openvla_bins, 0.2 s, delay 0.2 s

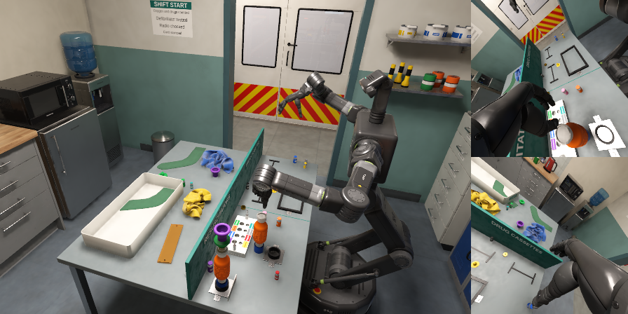R 304 -239 1655, -3 86 50, -94 -20 29, 96, tips 15 -12 123, 21 106 124, 4 106 125, -13 107 122, -28 104 102. L 120 185 1224, -3 86 50, -9 50 -86, 25, tips 15 -27 125, 24 -67 126, 6 -67 125, -10 -41 64, -21 -39 59. Base. Camera 1009, 3 -86 -50

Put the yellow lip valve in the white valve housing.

128 128 128 128 128 128 255 128 128 128 128 128 128 128 128 128 128 128 128 128 128 128 136 120 167 127 137 133 68 128 128 128 128 128 128 128 128 128 128 128 128 128 128 128 128 128 128
